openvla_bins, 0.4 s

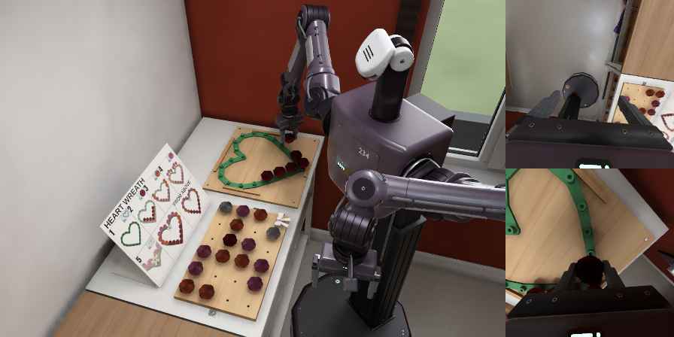R 155 -129 1801, 4 74 67, 89 -34 31, 49. L 199 261 930, 4 74 68, -97 -14 21, 110. Base. Camera 1213, -4 -74 -67

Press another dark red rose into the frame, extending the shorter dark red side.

129 127 130 128 128 128 80 128 128 128 128 128 128 255 128 128 128
